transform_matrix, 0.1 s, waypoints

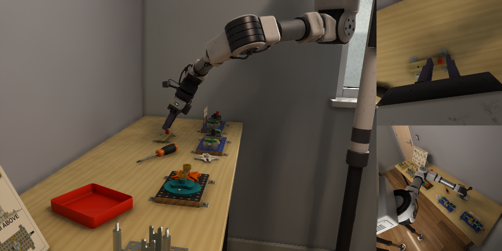R 775 113 43, 44 13 -89, 26 -97 -1, 32. Base. Camera 108 1233 350, 45 -87 -23, -89 -46 3
matrix: 0.860 0.259 0.439 0.775 0.224 -0.966 0.130 0.113 0.458 -0.014 -0.889 0.043; gripper: 0.032
base: 0.000 0.000 0.000

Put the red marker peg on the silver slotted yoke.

matrix: 0.859 0.262 0.440 0.774 0.227 -0.965 0.131 0.113 0.459 -0.013 -0.889 0.031
base: 0.000 0.000 0.001
